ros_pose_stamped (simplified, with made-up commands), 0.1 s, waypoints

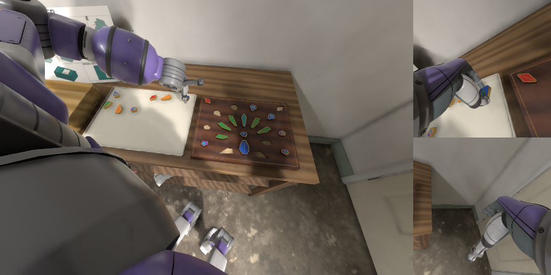R 401 -359 342, 1 0 -100, 99 -17 1, 96, tips 15 -12 123, 21 106 124, 4 106 125, -13 107 122. L 438 391 58, 0 0 -100, -71 -70 0, 12, tips 15 -27 124, 15 -63 126, 7 -44 64, -10 -42 57. Base. Head 37 62. Camera 137 39 517, 38 29 -88, 61 -79 0
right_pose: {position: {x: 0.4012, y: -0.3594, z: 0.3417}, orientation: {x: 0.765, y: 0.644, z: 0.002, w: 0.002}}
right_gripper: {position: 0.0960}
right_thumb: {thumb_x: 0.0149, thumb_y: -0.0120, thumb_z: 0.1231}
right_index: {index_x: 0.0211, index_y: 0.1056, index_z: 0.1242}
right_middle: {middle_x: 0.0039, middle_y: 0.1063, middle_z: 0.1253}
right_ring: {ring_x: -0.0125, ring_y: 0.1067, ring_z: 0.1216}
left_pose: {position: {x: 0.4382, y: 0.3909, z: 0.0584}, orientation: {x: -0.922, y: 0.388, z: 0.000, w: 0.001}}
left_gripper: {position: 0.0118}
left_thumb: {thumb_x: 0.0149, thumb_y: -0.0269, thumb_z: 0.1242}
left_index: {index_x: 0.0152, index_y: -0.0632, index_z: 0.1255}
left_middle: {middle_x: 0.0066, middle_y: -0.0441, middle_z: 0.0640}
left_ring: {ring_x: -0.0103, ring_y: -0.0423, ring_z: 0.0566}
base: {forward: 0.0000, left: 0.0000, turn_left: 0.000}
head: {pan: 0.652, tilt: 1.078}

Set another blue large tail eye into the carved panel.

right_pose: {position: {x: 0.4021, y: -0.3587, z: 0.3418}, orientation: {x: 0.761, y: 0.648, z: 0.003, w: 0.000}}
left_pose: {position: {x: 0.4507, y: 0.3810, z: 0.0676}, orientation: {x: -0.894, y: 0.449, z: -0.001, w: 0.001}}
left_gripper: {position: 0.0000}
left_thumb: {thumb_x: 0.0169, thumb_y: -0.0450, thumb_z: 0.1189}
left_index: {index_x: 0.0181, index_y: -0.0450, index_z: 0.1198}
left_middle: {middle_x: 0.0066, middle_y: -0.0441, middle_z: 0.0634}
left_ring: {ring_x: -0.0103, ring_y: -0.0424, ring_z: 0.0562}
base: {forward: 0.0004, left: 0.0004, turn_left: 0.001}
head: {pan: 0.650, tilt: 1.077}
